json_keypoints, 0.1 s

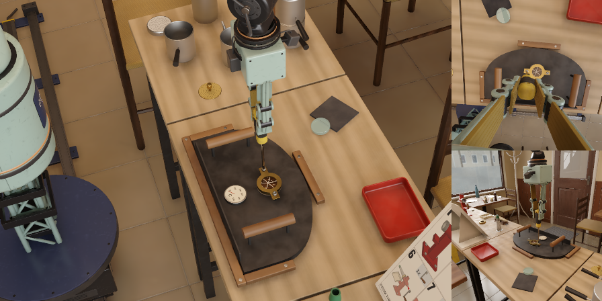R 616 -469 214, 0 0 -100, -5 -100 0, 31. Camera 283 -1513 1411, 15 63 -76, 95 -30 -6
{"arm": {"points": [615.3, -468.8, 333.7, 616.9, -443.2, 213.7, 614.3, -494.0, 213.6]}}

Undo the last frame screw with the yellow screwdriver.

{"arm": {"points": [615.6, -468.6, 331.7, 609.4, -449.4, 211.7, 622.0, -487.2, 211.6]}}
